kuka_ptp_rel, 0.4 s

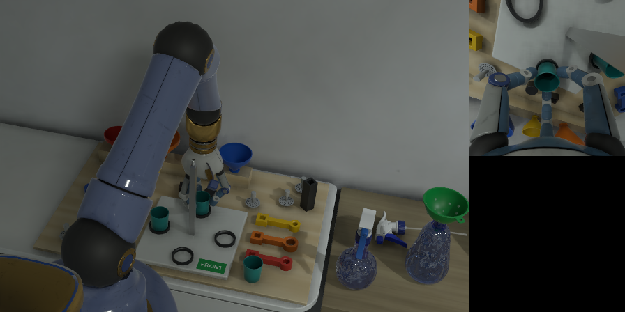R joints 15 43 13 104 -16 34 -82, 522 -42 62, 1 0 -100, 1 100 0, 37, tips 0 -26 146, 23 13 147, -23 13 146. Torso joints 588. Base. Camera -650 -339 1140, 77 15 -62, 23 -97 5

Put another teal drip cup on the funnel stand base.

PTP_REL {A1 0.06, A2 -1.88, A3 0.91, A4 -1.26, A5 0.74, A6 3.19, A7 -0.18}
GRIP(49.9)
SET_thumb({thumb_x 0.0, thumb_y -5.9, thumb_z 0.1})
SET_index({index_x 5.6, index_y 2.7, index_z 0.1})
SET_middle({middle_x -5.3, middle_y 2.7, middle_z 0.1})
